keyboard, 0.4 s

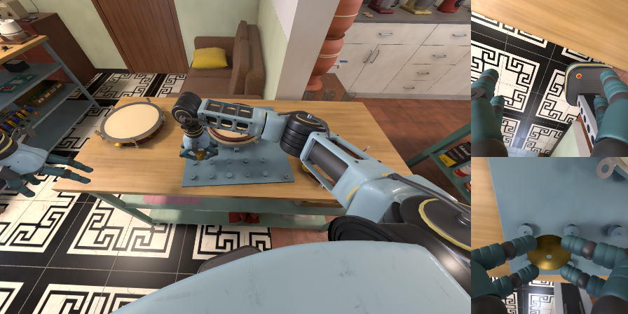R -129 489 349, -1 100 0, 100 1 8, 22, tips 18 -19 109, 19 19 109, -19 19 109, -19 -19 109. L -489 396 199, 0 100 0, 95 0 30, 112, tips 19 66 131, 19 -66 131, -19 -66 131, -19 66 131. Base. Head -18 54. Camera 549, 0 82 58, 100 0 0

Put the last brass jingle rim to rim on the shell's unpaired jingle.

R> d114 r6 s5 q3 x15
